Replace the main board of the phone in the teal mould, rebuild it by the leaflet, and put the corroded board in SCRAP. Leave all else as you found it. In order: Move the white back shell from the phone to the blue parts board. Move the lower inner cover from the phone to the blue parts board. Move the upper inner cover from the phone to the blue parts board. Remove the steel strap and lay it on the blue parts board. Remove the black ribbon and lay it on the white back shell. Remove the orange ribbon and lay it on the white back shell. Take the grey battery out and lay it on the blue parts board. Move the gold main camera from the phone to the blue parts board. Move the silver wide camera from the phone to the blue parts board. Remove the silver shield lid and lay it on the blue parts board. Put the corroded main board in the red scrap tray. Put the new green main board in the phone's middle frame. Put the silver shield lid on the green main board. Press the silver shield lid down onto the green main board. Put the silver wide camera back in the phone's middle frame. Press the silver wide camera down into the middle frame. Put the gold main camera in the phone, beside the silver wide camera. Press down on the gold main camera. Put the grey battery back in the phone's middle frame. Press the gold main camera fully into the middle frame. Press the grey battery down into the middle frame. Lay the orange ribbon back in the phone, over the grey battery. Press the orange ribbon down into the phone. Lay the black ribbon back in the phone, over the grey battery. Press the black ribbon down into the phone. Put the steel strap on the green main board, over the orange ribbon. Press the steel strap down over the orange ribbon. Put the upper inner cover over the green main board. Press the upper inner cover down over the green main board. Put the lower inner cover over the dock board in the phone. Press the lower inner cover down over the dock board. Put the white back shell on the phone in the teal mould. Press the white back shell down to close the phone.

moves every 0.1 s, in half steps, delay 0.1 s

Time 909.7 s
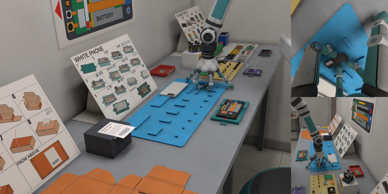C523 R565647604498600501448500414034t500475633i611464631m515520633r485520633l387463629e611493589

Rt500505500m497496500
Rt500505500m497496500r503496500
Rt500505500m497496500r503496500
Rt500500499m499499499r500499499
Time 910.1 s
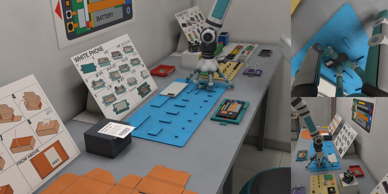C523 R565646604498600501448500414024t500480633i613463629m512517633r488517633l387463629e611493589

Rt500502497i499501501m499497497r501498498l502501502
Ri496501504m499497497l506502505
Rt500503498i494502505
R502498501i495502504m500498500l506502505
